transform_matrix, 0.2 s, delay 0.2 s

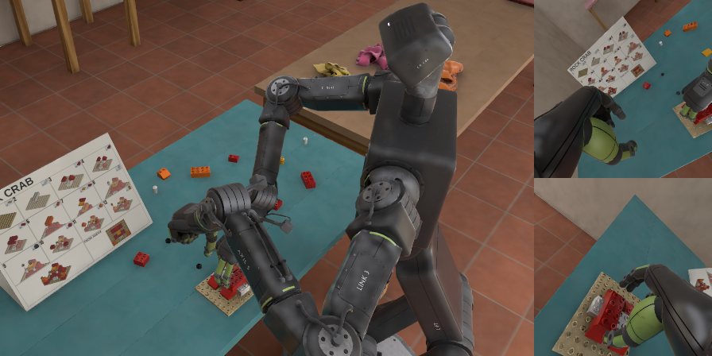R 371 130 67, 1 0 -100, 43 91 1, 73, tips 15 2 125, 24 90 126, 7 91 125, -10 40 63, -21 39 56. L 401 288 335, 0 0 -100, -90 44 0, 22, tips 15 -21 124, 15 -73 125, 6 -44 74, -10 -40 66, -22 -40 59. Base. Camera 93 977 1164, 18 -74 -65, -96 -27 4
right matrix: -0.905 0.425 0.014 0.371 0.425 0.905 0.002 0.130 -0.012 0.008 -1.000 0.067; gripper: 0.073; thumb: 0.015 0.002 0.125; index: 0.024 0.090 0.126; middle: 0.007 0.091 0.125; ring: -0.010 0.040 0.063; little: -0.021 0.039 0.056
left matrix: -0.439 -0.899 -0.003 0.401 -0.899 0.439 -0.004 0.288 0.005 0.001 -1.000 0.335; gripper: 0.022; thumb: 0.015 -0.021 0.124; index: 0.015 -0.073 0.125; middle: 0.006 -0.044 0.074; ring: -0.010 -0.040 0.066; little: -0.022 -0.040 0.059
base: 0.000 0.000 0.000

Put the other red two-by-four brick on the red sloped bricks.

right matrix: -0.905 0.425 0.013 0.371 0.425 0.905 0.002 0.130 -0.011 0.007 -1.000 0.072; thumb: 0.015 0.003 0.125; ring: -0.010 0.040 0.066; little: -0.022 0.039 0.060
left matrix: -0.439 -0.899 -0.003 0.401 -0.899 0.439 -0.002 0.288 0.004 0.002 -1.000 0.334; gripper: 0.023; middle: 0.006 -0.044 0.075; little: -0.021 -0.040 0.059
